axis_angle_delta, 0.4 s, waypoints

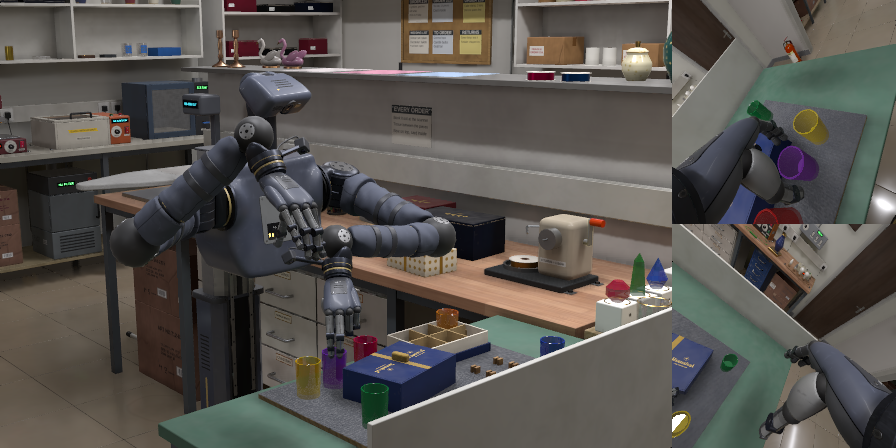R 548 -308 356, 0 0 -100, 100 0 0, 96, tips 15 -12 123, 21 106 124, 4 106 125, -13 107 122, -28 104 102. L 447 -134 100, 0 0 -100, -79 61 0, 72, tips 15 -3 125, 23 -90 125, 6 -90 126, -10 -40 66, -21 -39 60. Base. Camera 1796 -1343 737, -73 66 -21, 67 74 -1

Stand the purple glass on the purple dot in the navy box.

right position: 0.0 0.0 0.0
left position: 0.1 0.0 -2.2; rotation: 0.90 0.43 0.04 0.2; gripper: 6.0; thumb: 0.0 -0.5 0.0; index: 0.0 0.8 0.0; middle: 0.0 0.7 0.0; little: 0.0 0.0 0.0
base: 0.0 0.0 0.0
